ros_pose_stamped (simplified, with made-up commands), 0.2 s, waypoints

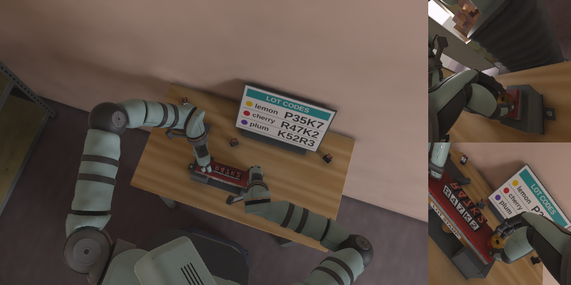R 386 -82 959, 0 1 -100, 99 15 0, 20, tips 8 24 104, 21 56 105, 5 57 104. L 389 91 960, 0 0 -100, 73 68 0, 19, tips 18 -24 104, 19 -57 105, 4 -55 104. Base. Camera 101 -62 2256, 27 10 -96, 32 -95 -1
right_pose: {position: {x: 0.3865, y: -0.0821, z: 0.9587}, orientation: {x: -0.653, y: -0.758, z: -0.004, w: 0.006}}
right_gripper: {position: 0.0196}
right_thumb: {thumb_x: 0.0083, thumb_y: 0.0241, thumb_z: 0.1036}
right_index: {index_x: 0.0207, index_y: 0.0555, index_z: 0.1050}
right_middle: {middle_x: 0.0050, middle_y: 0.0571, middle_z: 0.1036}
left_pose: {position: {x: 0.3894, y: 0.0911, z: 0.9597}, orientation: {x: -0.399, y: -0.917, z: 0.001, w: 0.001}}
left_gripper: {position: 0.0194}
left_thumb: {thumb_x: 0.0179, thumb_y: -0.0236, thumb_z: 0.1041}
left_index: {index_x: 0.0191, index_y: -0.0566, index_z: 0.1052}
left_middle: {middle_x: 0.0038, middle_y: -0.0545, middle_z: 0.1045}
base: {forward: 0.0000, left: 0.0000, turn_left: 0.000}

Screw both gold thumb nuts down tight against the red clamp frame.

right_pose: {position: {x: 0.3882, y: -0.0832, z: 0.9592}, orientation: {x: -0.734, y: -0.679, z: -0.002, w: 0.002}}
right_gripper: {position: 0.0046}
right_thumb: {thumb_x: 0.0153, thumb_y: 0.0474, thumb_z: 0.0951}
right_index: {index_x: 0.0181, index_y: 0.0432, index_z: 0.1012}
right_middle: {middle_x: 0.0046, middle_y: 0.0502, middle_z: 0.1010}
left_pose: {position: {x: 0.3897, y: 0.0912, z: 0.9596}, orientation: {x: -0.497, y: -0.868, z: 0.000, w: 0.000}}
left_gripper: {position: 0.0036}
left_thumb: {thumb_x: 0.0134, thumb_y: -0.0476, thumb_z: 0.0951}
left_index: {index_x: 0.0181, index_y: -0.0426, index_z: 0.1012}
left_middle: {middle_x: 0.0043, middle_y: -0.0437, middle_z: 0.1007}
base: {forward: 0.0000, left: -0.0001, turn_left: 0.000}
